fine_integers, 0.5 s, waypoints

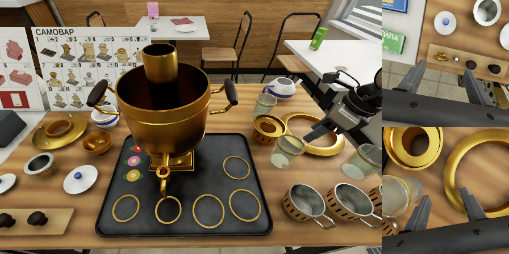R 440 -353 87, 19 19 -96, 68 -73 -1, 52. L 221 496 144, 24 0 -97, 1 -100 0, 65. Base. Head 0 46. Camera 120 0 442, 69 0 -72, 0 -100 0
44048,-35276,8716,-28011,-11009,-3821,5159,22082,49632,14419,31165,170,3816,6459,0,0,0,-13,8035

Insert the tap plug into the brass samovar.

43885,-36103,6549,-27830,-11659,-3690,5159,22032,50265,11864,31164,103,4145,6459,-9,5,-1,-18,8035
